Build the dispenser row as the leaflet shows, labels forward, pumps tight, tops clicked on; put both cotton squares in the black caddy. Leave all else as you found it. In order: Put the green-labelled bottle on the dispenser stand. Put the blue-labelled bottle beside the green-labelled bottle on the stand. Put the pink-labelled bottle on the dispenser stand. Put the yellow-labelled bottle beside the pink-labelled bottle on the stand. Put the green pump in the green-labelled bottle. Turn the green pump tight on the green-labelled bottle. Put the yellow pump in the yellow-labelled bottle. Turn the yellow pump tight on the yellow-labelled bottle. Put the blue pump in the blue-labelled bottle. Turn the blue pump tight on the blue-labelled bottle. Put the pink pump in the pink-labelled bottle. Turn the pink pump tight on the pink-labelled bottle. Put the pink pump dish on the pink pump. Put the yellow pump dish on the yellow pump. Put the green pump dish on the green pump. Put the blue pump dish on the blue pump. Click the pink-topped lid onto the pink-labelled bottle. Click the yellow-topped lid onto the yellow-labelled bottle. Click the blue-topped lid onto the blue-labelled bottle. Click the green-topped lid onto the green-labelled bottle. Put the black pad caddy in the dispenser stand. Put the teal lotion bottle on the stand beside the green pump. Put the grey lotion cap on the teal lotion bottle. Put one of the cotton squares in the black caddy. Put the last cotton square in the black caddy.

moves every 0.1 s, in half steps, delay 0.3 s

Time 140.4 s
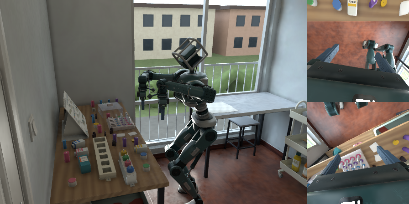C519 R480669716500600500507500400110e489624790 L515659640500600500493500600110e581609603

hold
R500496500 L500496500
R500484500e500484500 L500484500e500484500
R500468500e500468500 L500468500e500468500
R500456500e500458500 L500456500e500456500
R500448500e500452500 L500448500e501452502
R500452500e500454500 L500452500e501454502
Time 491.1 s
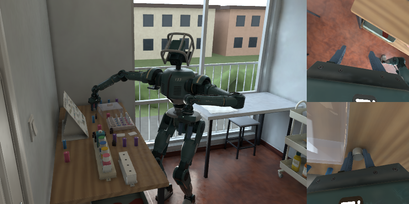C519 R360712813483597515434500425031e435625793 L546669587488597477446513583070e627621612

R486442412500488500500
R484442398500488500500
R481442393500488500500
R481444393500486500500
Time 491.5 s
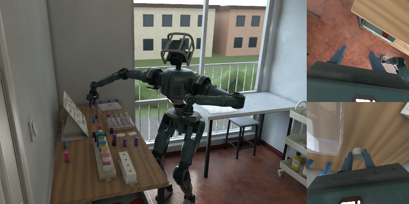C519 R358700803483598514437500422031e437621797 L546669587488597477446513583070e627621612

R482446395499486498500
R483448397499488498500
R484448398500488500500
R487450399500488500500
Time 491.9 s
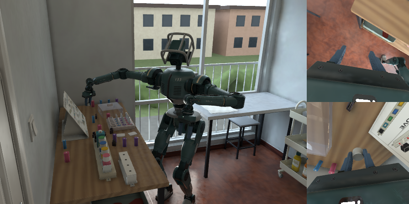C519 R354688780482598512445500416031e436621795 L546669587488597477446513583070e627621612

R492452396500488500500
R509464392500488500500
R528478389500486500500
R544490391500486500500
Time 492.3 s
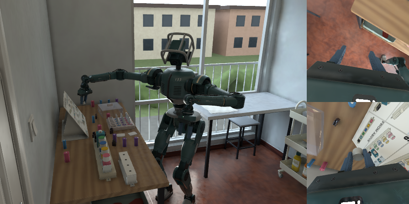C519 R351676758482598510453500412031e430621786 L546669587488597477446513583070e627621612

R554498391499486498500
R558502391499486498500
R560502390499488498500
R560500390500488500500
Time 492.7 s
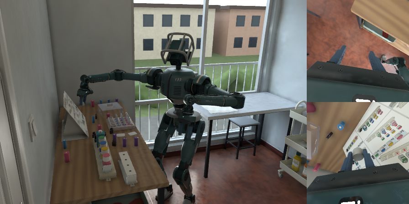C519 R358672734480598508462500407031e427621778 L546669587488597477446513583070e627621612

R558500391500486500500
R558500391499486498500e487468444 Le502500499
R558502391497486499500e488464434
R557498389498488501500
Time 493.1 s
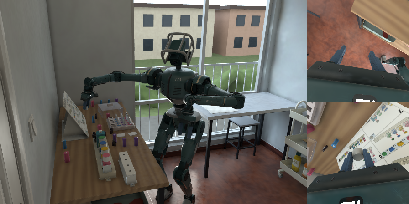C519 R371672710480598507471500404031e424622770 L546669587488597477446513583070e627621612

R558502391500488500500
R558498391500486500500
R558500391500486500500
R558500391498486501500
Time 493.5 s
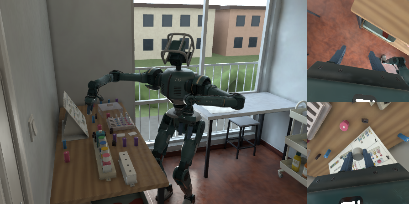C519 R384672686479598504481500402031e422618756 L546670587488597477446513583070e627622612

R556502392498488501500
R554500396500488500500
R553500399500488500500
R553500399499488503500
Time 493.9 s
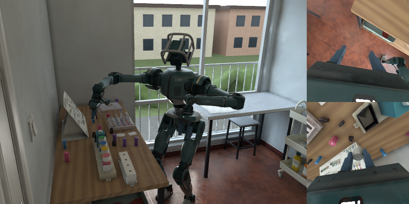C519 R396672662479598502491500400031e422617737 L546669587488597477446513583070e627622612

R552500400499488503500
R543500420498490501500
R529502445498492501500
R513504472
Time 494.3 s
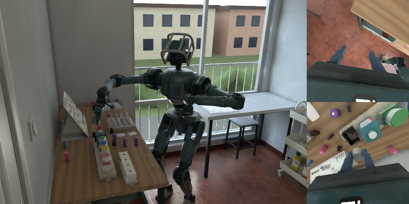C519 R408672640478598501500501400031e429618716 L546669587488597477446513583070e627622612

hold
R500504500
hold
hold
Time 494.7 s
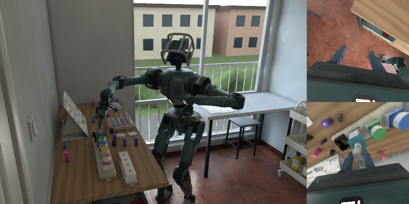C519 R414673629477597499504500400031e436618704 L546669587488597477446513583070e627622612

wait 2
R499504498
R499510498
R501518497
R501520497
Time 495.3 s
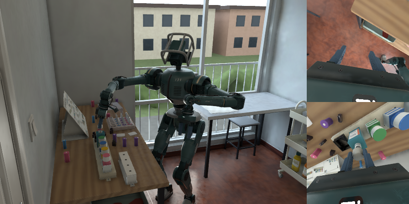C519 R414673629477597499504500400031e436619704 L546669587488597477446513583070e627622612

R500516500
R500512500500502500500
R500512500500510500500
R500512500500520500500
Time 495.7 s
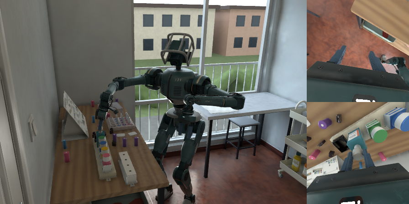C519 R414676629477597499505500400031e436620704 L546669587488597477446513583070e627622612

R498514501500526500500
R498510501500528500500
R498508501500528500500
R498508501500526500500
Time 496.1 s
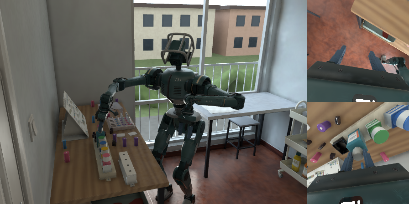C519 R414679629477597501497500400031e437621703 L546669587488597477446513583070e627622612

R500508500500526500500
R500508500500524500500
R500508500500516500500
hold
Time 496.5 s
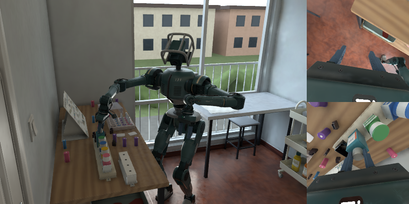C519 R413681629478597505477500403031e440622700 L546669587488597477446513583070e627622612

hold
R498516501
R498522501
R498524501
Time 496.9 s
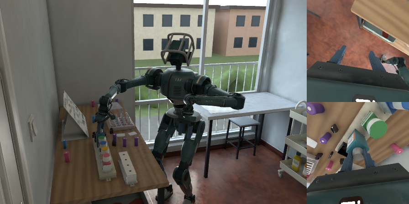C519 R413681629479597508465500406031e441623698 L546669587488597477446513583070e627622612

R497528502
hold
hold
R497522502
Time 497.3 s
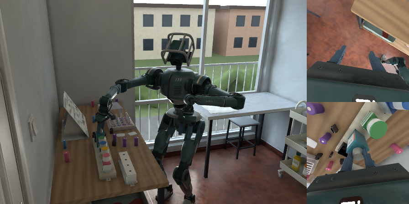C519 R414681629478597507465499406031e442623698 L547669587488597477446513583070e627622612

R498516501
R498504501
R498494501
R498490501
R500488500
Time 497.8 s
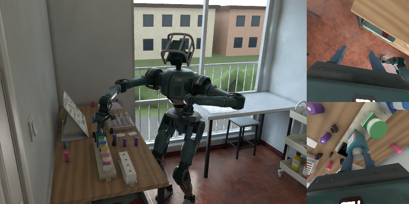C519 R414681629479597508465500406031e441623698 L547670587488597477446513583070e627622612

R502490499
hold
hold
hold
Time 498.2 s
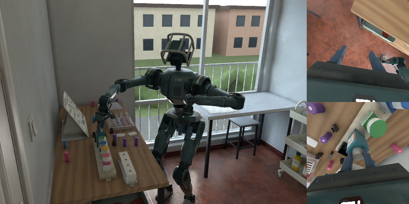C519 R413680629479597508465500406031e441622698 L546669587488597477446513583070e627622612

R500500500
R500506500
R500508500
R500508500
hold
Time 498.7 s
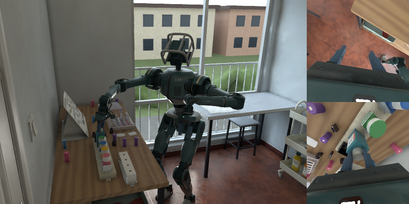C519 R413680629479597508465500406031e441622698 L546669587488597477446513583070e627622612

R500504500500500500510
hold
hold
hold
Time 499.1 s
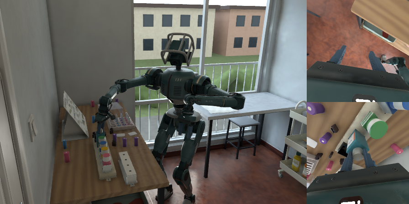C519 R414681629479597508465500406031e441623698 L546669587488597477446513583070e627622612

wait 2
R500490500
R501478502
R505464511500504500500
R511458524497510499503
